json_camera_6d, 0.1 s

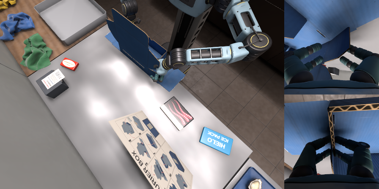R -92 -366 885, -12 42 90, 68 69 -23, 0, tips 18 -2 128, 19 13 120, -19 7 121, -19 -7 120. L 63 -131 779, -44 15 88, 7 99 -14, 42, tips 19 29 113, 19 -29 113, -19 -29 113, -19 28 112. Base. Camera 1577, -2 -31 -95
{"right": {"position": [-0.092, -0.366, 0.885], "rotation": [0.721, -0.584, 0.374, 0.682, 0.693, -0.234], "gripper": 0.000, "thumb": [0.018, -0.002, 0.128], "index": [0.019, 0.013, 0.120], "middle": [-0.019, 0.007, 0.121], "ring": [-0.019, -0.007, 0.120]}, "left": {"position": [0.063, -0.131, 0.779], "rotation": [0.894, 0.001, 0.449, 0.067, 0.989, -0.136], "gripper": 0.042, "thumb": [0.019, 0.029, 0.113], "index": [0.019, -0.029, 0.113], "middle": [-0.019, -0.029, 0.113], "ring": [-0.019, 0.028, 0.112]}, "base": [0.000, 0.000, 0.000]}

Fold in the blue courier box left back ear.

{"right": {"position": [-0.093, -0.364, 0.888], "rotation": [0.721, -0.584, 0.373, 0.682, 0.693, -0.234], "gripper": 0.000, "thumb": [0.019, 0.005, 0.124], "index": [0.019, 0.006, 0.118], "middle": [-0.019, -0.001, 0.117], "ring": [-0.019, 0.001, 0.117]}, "left": {"position": [0.062, -0.144, 0.779], "rotation": [0.866, -0.248, 0.434, 0.307, 0.949, -0.071], "gripper": 0.041, "thumb": [0.019, 0.028, 0.113], "index": [0.019, -0.028, 0.113], "middle": [-0.019, -0.029, 0.113], "ring": [-0.019, 0.029, 0.113]}, "base": [0.000, 0.000, 0.000]}
